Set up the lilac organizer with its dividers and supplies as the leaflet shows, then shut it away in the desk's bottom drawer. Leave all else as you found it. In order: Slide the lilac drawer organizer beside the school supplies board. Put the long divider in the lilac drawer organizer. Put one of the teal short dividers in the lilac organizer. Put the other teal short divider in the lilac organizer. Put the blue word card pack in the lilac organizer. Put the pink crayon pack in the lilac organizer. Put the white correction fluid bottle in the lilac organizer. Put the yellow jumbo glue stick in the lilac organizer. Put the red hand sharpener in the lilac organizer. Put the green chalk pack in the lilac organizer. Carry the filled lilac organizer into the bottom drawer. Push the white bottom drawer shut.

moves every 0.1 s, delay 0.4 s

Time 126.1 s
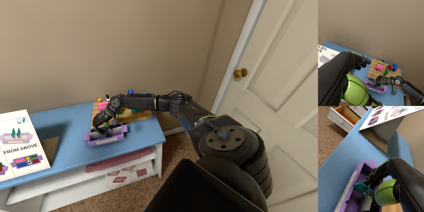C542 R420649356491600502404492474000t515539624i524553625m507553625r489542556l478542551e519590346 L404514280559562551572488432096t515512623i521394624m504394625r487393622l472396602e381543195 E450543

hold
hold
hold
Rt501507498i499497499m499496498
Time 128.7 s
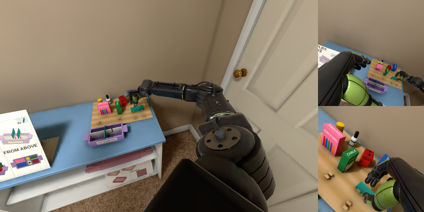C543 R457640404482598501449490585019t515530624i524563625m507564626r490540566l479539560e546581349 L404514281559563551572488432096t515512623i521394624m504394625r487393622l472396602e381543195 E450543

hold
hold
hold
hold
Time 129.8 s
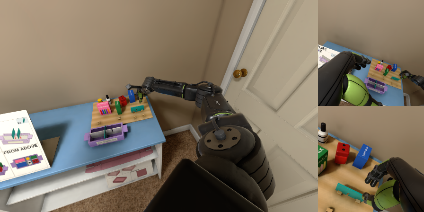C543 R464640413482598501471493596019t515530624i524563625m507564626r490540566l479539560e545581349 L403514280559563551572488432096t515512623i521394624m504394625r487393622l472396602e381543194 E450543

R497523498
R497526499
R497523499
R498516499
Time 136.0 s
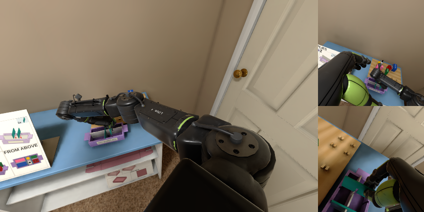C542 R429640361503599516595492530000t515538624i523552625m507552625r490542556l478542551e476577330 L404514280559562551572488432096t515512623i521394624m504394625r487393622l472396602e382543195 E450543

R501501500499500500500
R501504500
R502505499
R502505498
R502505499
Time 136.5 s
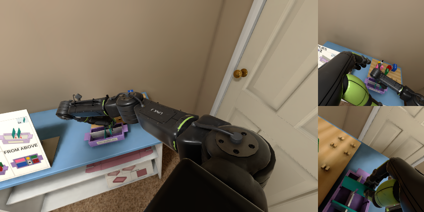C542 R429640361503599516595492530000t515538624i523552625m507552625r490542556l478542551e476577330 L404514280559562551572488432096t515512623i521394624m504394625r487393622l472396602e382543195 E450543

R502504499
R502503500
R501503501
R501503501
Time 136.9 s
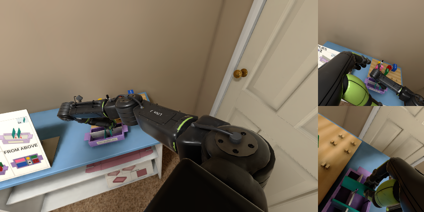C542 R429642361504599515595492530000t515538624i523552625m507552625r490542556l478542551e475578329 L404514280559562551572488432096t515512623i521394624m504394625r487393622l472396602e382543195 E450543

R502503500502500500500
R502503498503500501500
R502503497503500502500
R502503497503500501500
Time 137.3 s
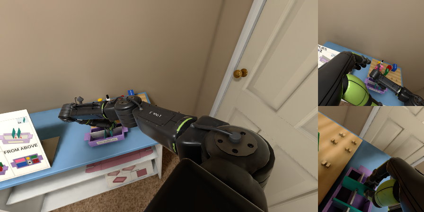C542 R429644361504599515595492530000t515538624i523552625m507552625r490542556l478542551e474579328 L404514280559562551572488432096t515512623i521394624m504394625r487393622l472396602e382543195 E450543

R502502498503500501500
hold
R502499500500500500500
hold
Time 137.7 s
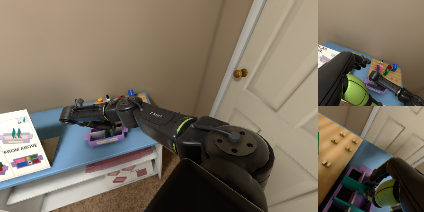C542 R429646361502598519595492529000t515538624i523552626m507552625r490542556l478542551e475581328 L404514280559562551572488432096t515512623i521394624m504394625r487393622l472396602e382543195 E450543

hold
R502502499501500500500
R502506499502500501500
R502509499
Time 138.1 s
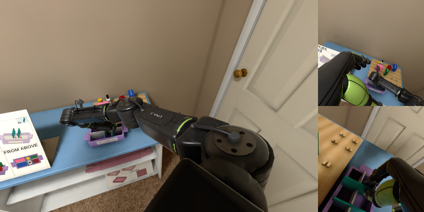C542 R429647360502598521595492529000t515538624i523552625m507552625r490542556l478542551e476581328 L404514280559562551572488432096t515512623i521394624m504394625r487393622l472396602e382543195 E450543

R502508500
R501508500
R501507500
R501506500
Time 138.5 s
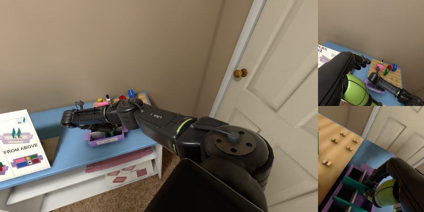C542 R429649360501597522595492529000t515538624i523552625m507552625r490542556l478542551e476582328 L404514280559562551572488432096t515512623i521394624m504394625r487393622l472396602e382543195 E450543

R502504500
hold
R502499500
hold
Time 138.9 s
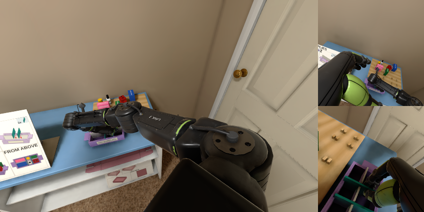C542 R429652360501597522595492529000t515538624i523552625m507552625r490542556l478542551e475584326 L404514280559562551572488432096t515512623i521394624m504394625r487393622l472396602e382543195 E450543

hold
Rt501508498i500497499m499497499
R501496500t500501500i500499500m500499500
R501489500t500498500i500502500m500502500
R502481500500499500500t500496500i499504500m500504500
R504474501501497501500t500494500i501510500m500510500r500499502l500499501
R506470504501494502500i500508500m500508500r501497503l500500503
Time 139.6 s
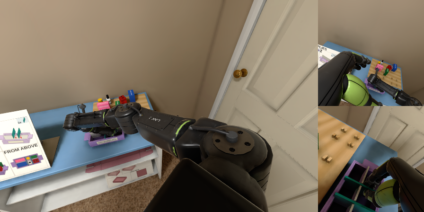C542 R429654360501597522595492529000t515537624i523552626m507552625r490542556l478542551e474585325 L404514280559562551572488432096t515512623i521394624m504394625r487393622l472396602e382543195 E450543

R512470511502488505500t500499500r500499506l500499503e531482532
R517473517504482508500i500501500l501498506e543481537
R521475520504479509500r500500503e551481535
R522477520504477509500r500500502l500500503
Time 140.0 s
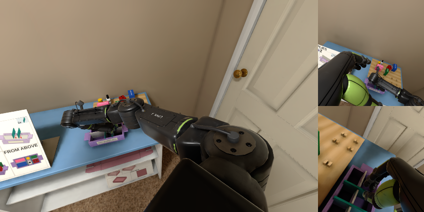C542 R430647361500597523595492531009t515533624i523557626m506557626r490542556l478542551e478582330 L404514280559562551572488432096t515512623i521394624m504394625r487393622l472396602e382543195 E450543

R522481521505476510500r500500502l500500502
R521487521505476510500r500500502
R521492521505477510500r500500502
R521496521505477510500r500500502
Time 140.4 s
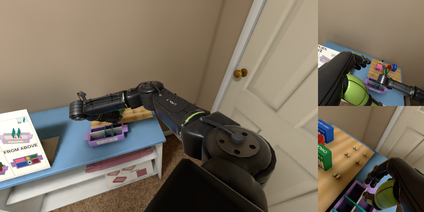C542 R434636366487596526587499549015t515532624i524562626m507562626r490540562l478540556e495574345 L404514280559562552572488432096t515512623i521394624m504394625r487393622l472396602e382543195 E450543

R521498522505476510500e559491502
R521499522505476510500
R521499522505476510500
R521500523505476511500
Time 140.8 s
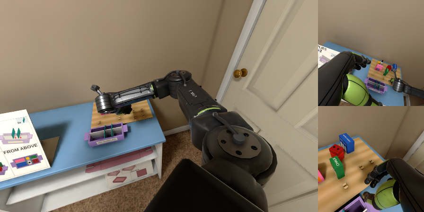C542 R443629377462589523560506580015t515532624i524562626m507562626r490540565l478539559e520569353 L404514280559562551572488432096t515512623i521394624m504394625r487393622l472396602e381543195 E450543

R520499522505477510500
R519499521505479509500
R515499516504484508500
R510499511503489506500
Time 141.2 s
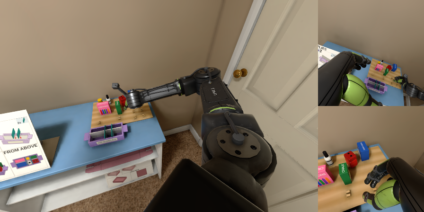C543 R451628386443581511527506596015t515532624i524562626m507562626r490540566l478539559e545566352 L404514280559563551572488432096t515512623i521394624m504394625r487393622l472396602e381543195 E450543

R505498506501494503500
hold
hold
hold
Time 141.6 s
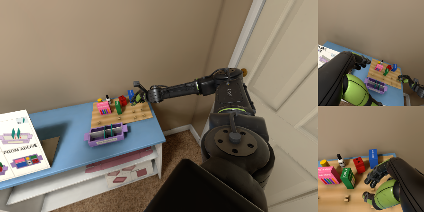C543 R458629394431573496496501600015t515532624i524562626m507562626r490540566l478539559e559565348 L403514281559563551572488432096t515512623i521394624m504394625r487393622l472396602e381543195 E450543

hold
hold
R499499499
R498499498
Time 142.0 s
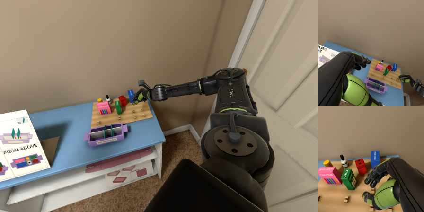C543 R459628395430571493490500600015t515532624i524562626m507562626r490540566l478539559e561564347 L403514281559563551572488432096t515512623i521394624m504394625r487393622l472396602e381543195 E450543

hold
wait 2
R501497499 L500498498
R501493499e499493501 L500493498e500494500
R500488499e498488501 L501488498e500489500
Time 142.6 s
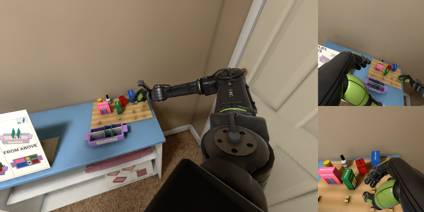C543 R459629395430571493491500600015t515532624i524562626m507562626r490540566l478539559e560564347 L403514281559563551572488432096t515512623i521394624m504394625r487393622l472396602e381543195 E450543

R499487499e498488501 L501488498e500489500
hold
hold
R501499498
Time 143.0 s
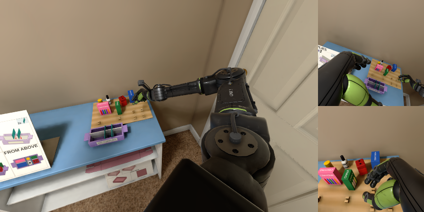C543 R459628395430571493491500600015t515532624i524562626m507562626r490540566l478539559e560564347 L403513281559563551572488432096t515512623i521394624m504394625r487393622l472396602e381542195 E450543

hold
hold
B501499500
B507495500
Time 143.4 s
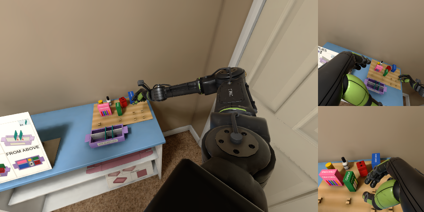C543 R459628395430571493491500600015t515532624i524562626m507562626r490540566l478539559e560564347 L404514281559563551572488432096t515512623i521394624m504394625r487393622l472396602e381542194 E450543

B519488501
B532481502
B541476503
B543474503
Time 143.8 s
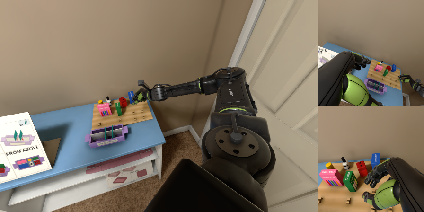C542 R459628395430571493491500600015t515532624i524562626m507562626r490540566l478539559e560564348 L404513281559563551572488432096t515512623i521394624m504394625r487393622l472396602e381542195 E450543

B539476502
B529481501
B516490501
hold
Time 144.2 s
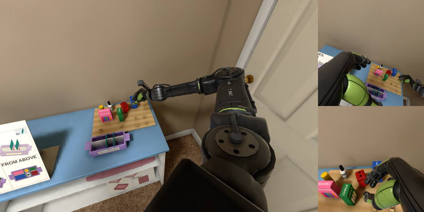C542 R458628396430571493491500600015t515532624i524562626m507562626r490540566l478539559e560564346 L403513281559562552572488432096t515512623i521394624m504394625r487393622l472396602e382542193 E450543

hold
hold
hold
hold
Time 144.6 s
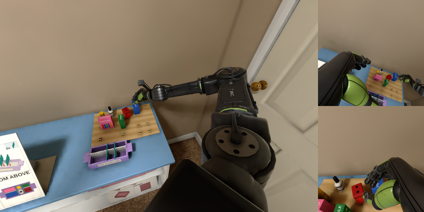C543 R459629393430571493491501600015t515532624i524562626m507562626r490540566l478539559e562563344 L404514279559563551572488432096t515512623i521394624m504394625r487393622l472396602e382542191 E450543

R499502503500500500500
R501498499
hold
hold
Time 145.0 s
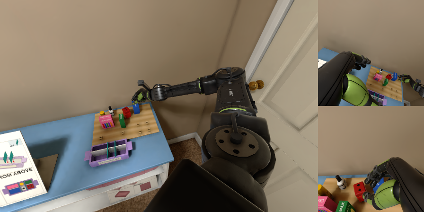C542 R458628396430571493490500600015t515532624i524562626m507562626r490540566l478539559e560564348 L403513281559562552572489432096t515512623i521394624m504394625r487393622l472396602e381542195 E450543

hold
E509502
E532507
E562513
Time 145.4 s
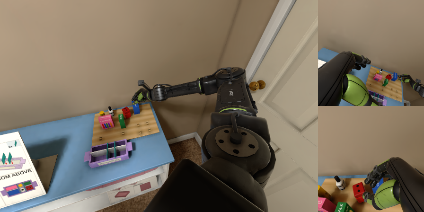C543 R459628395430571493490500600015t515532624i524562626m507562626r490540566l478539559e560564347 L404513280559563551572488432096t515512623i521394624m504394625r487393622l472396602e381542194 E450543

E584518
E586519
E565515
hold
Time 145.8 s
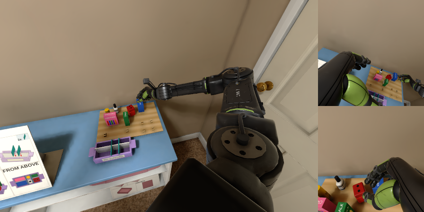C543 R471628398430571498498500600015t515532624i524562626m507562626r490540566l478539559e568563342 L407513287562563547567488427096t515512623i521394624m504394625r487393622l472396602e379542203 E454543

hold
hold
hold
hold
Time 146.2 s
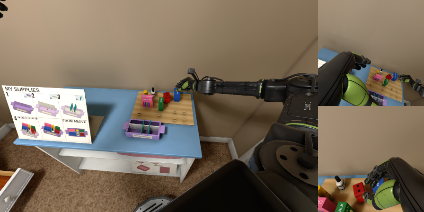C547 R523626398432571520528500596015t515532624i524562626m507562626r490540566l478539559e599562316 L429512313574563526542488410096t515512623i521394624m504394625r487393622l472396602e376541241 E472547

hold
R500499499t500499500i500501500m500501500
R502498505499498497500t500487500i500513500m500512500
R504496512498496494500t500475500i500524500m500522500
R506494519498494491500t500466500i500532500m500527501
R507493523497492489500t500474500i500525500m500528500e482481519 Le500500500
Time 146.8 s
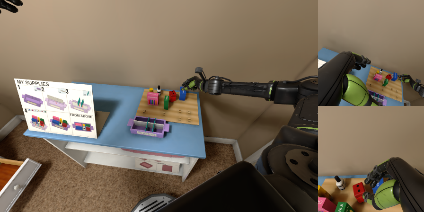C548 R532626397434571524533500594015t515532624i524562626m507562626r490540566l478539559e604562311 L434512316575563522537488408096t515512623i521394624m504394625r487393622l472396602e377540248 E475548

R509491526497491488500t500483499m500519499
R510490526498492488500i500507499
R509491525498492488500e480497516
R507493520498493490500e483505513
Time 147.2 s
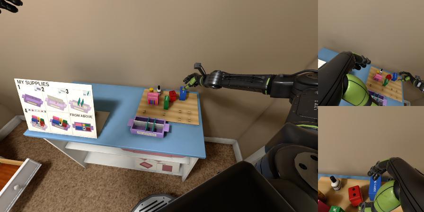C548 R534626402439577518528500596059t515509625i524585626m507582626r490540566l478539559e601559314 L434512316575563522537488408096t515512623i521394624m504394625r487393622l472396602e377540248 E475548

R505496514498494493500e484504511
R503496508499496495500
R501497502
hold
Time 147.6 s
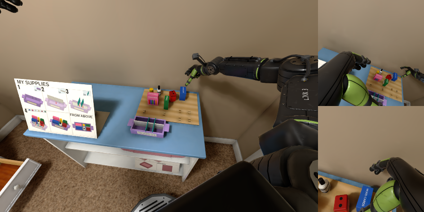C548 R539622415453588508515499599094t515492624i524601625m507601625r490540566l478539559e592553322 L434512316575563522537488408096t515512623i521394624m504394625r487393622l472396602e377540247 E475548

hold
R500505498
R501513498
R501524498501500500500
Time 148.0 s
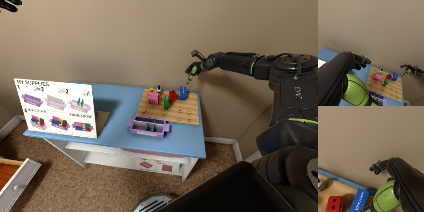C548 R541622418458591504510500599094t515492624i524601625m507601625r490540566l478539559e588554324 L434511316575563522537488408096t515512623i521394624m504394625r487393622l472396602e377540247 E475548

R501532497
R499535497501500499500
R497534498
R494529499
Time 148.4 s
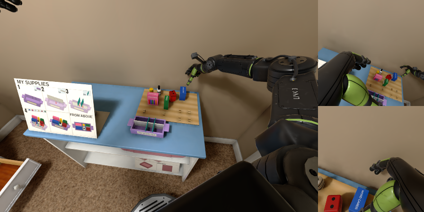C548 R541626418458591504510500599094t515492624i524601625m507601625r490540566l478539559e588555325 L434511316575563522537488408096t515512623i521394624m504394625r487393622l472396602e377540247 E475548

R494525499
R494518500
R496512499
R497505499
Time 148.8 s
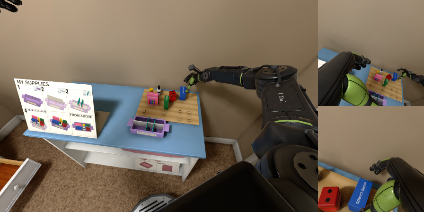C548 R540642418459591505510499600094t515492624i524601625m507601625r490540566l478539559e584563327 L434511316575563522537488408096t515512623i521394624m504394625r487393622l472396602e377540247 E475548

hold
hold
R499498498
hold
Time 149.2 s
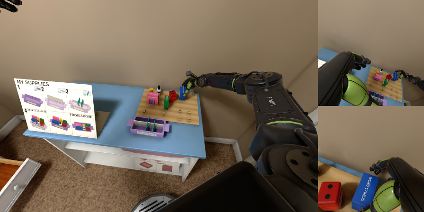C548 R538650418458591505510499600094t515492624i524601625m507601625r490540566l478539559e580569328 L434511316575563522537488408096t515512623i521394624m504394625r487393622l472396602e377540247 E475548

hold
hold
hold
hold
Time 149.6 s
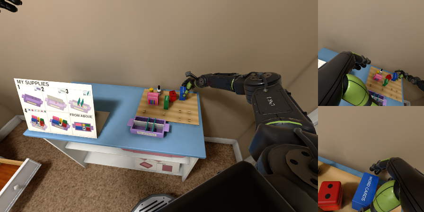C548 R538650418458591505510499599094t515492624i524601625m507601625r490540566l478539559e579570328 L434511316575563522537488408096t515512623i521394624m504394625r487393622l472396602e377540247 E475548

R499497499
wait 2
R500498498
hold
Rt500506500i500495500m500495500
hold
Rt500505500i500495500m500495500
Rt500505500i500495500m500495500
Rt500506500i500495500m500495500
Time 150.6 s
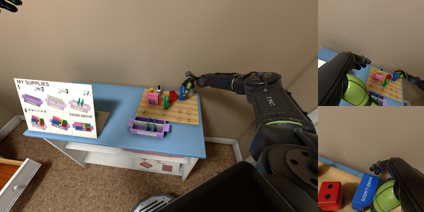C548 R538650418458591505510499599094t515492624i524601625m507601625r490540566l478539559e579569328 L434511316575563522537488408096t515512623i521394624m504394625r487393622l472396602e377540247 E475548

Rt500506500i500495500m500495500
Rt500505500i500495500m500495500
Rt500502500i500495500m500495500
Rt500500501i500495500m500495500
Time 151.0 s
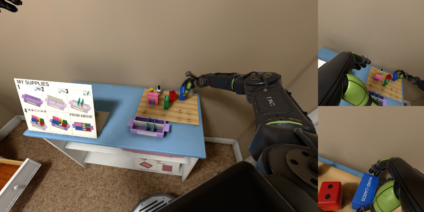C548 R538650418458591505510499599079t515500624i524593625m507594625r490540566l478539559e579569328 L434511316575563522537488408096t515512623i521394624m504394625r487393622l472396602e377540247 E475548

Rt500502500i500499500m500499500
Rt500511500i499497500m500498500r500500499
Rt501519499i499494500m500495499r500500497l501500497
Rt501521499i499491500m500491499
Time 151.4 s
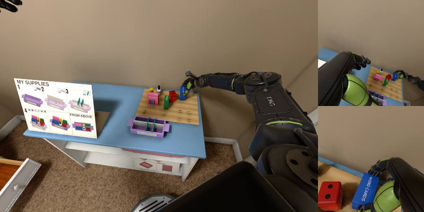C548 R538650418459591505510499599070t515504624i524588625m507589625r490540566l478539559e579569328 L434511316575563522537488408096t515512623i521394624m504394625r487393622l472396602e377540247 E475548

Ri500490500r500500497
R499494499t501520499i500489500m499489499r500500497l501501498
R499486498l501501498
R499474498500499500500i499489500r500500497l500500498e506484500
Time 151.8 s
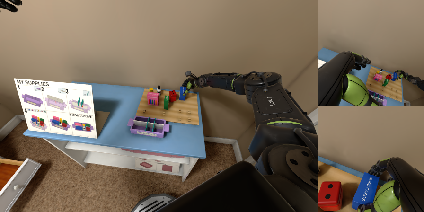C548 R538650418459591505510499600067t515506624i524588625m507588625r490540564l479539558e579569328 L434511316575563522537488408096t515512623i521394624m504394625r487393622l472396602e377540247 E475548

R500461498500496500500m500490499r500500497l500500498e511481497
R497453496500492500500e513480495
R493451492500489500500r500501498l500501498
R484459484500485500500
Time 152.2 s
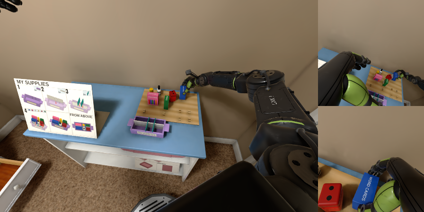C548 R538646418459591505510499600066t515506624i524587625m506588625r490540561l479540555e580568328 L434511316575563522537488408096t515512623i521394624m504394625r487393622l472396602e377540247 E475548

R473474474500482501500
R464488467500480501500r500501498l500501499
R462495465500480500500
R462498464500480500500
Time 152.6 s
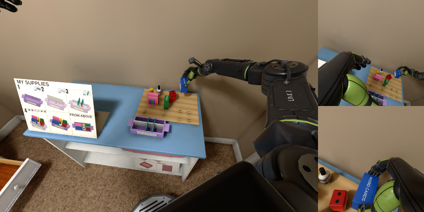C548 R536627416459591500497499600066t515506624i524587625m506587625r490540558l479541552e586559326 L434511316575563522537488408096t515512623i521394624m504394625r487393622l472396602e377540247 E475548

R462498464500480500500r499502499e497501502
R462499464499480500500e494501503
R461498464499480501500e490502507
R461499464500480501500
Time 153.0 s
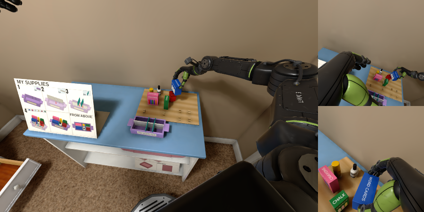C548 R522623402460591488468499595066t515506624i524587625m506587625r490541556l478542551e590558323 L434511316575563522537488408096t515512623i521394624m504394625r487393622l472396602e377540247 E475548

R462499464500480500500
R462497464500480500500 L500498498
R462498464500481500500
R461499464499481500500e478505511
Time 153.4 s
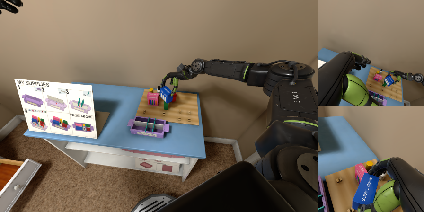C548 R505623386466591476441499581066t515506624i524587625m506587625r490543556l478542551e588559325 L434512316575563522537488408096t515512623i521394624m504394625r487393622l472396602e377540247 E475548

R461499464499480500500e476503511
R461499464500480501500e474504511
R462499463500480501500e471506511
R469507469500480500500e470512509
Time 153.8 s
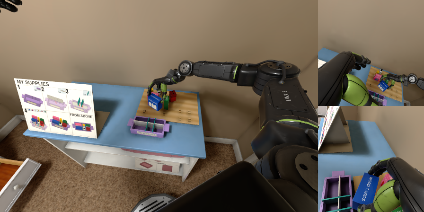C548 R490623370475591467420500560066t515506624i524587625m506587625r490543556l478542551e582561328 L434511316575563522537488408096t515512623i521394624m504394625r487393622l472396602e377540248 E475548

R480523481500481500500e469519507
R490530491500486500500
R497524497500493501500
R500514499500497501500
